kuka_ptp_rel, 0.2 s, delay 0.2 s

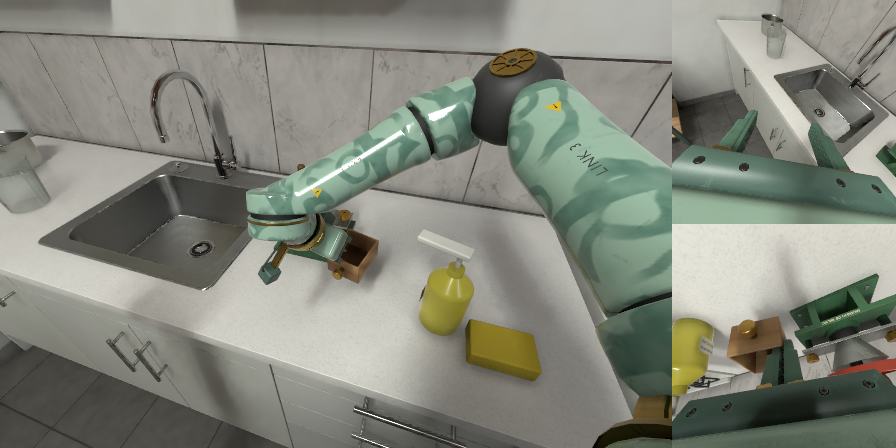R joints 115 26 -123 107 -141 109 -75, 509 -226 1014, 32 -52 -79, 86 50 1, 3. L joints 52 45 -25 129 67 -116 -96, 545 286 1170, 86 7 -50, 9 -100 1, 72. Torso joints 350. Base. Head -28 38. Camera 138 -40 1399, 70 -36 -62, -46 -89 0

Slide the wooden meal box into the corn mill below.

R: PTP_REL {A1 -2.15, A2 -2.88, A3 0.08, A4 -4.22, A5 -0.43, A6 -2.31, A7 -1.38}
R: GRIP(0.0)
L: PTP_REL {A1 -0.12, A2 0.14, A3 0.13, A4 0.05, A5 0.02, A6 0.15, A7 -0.07}
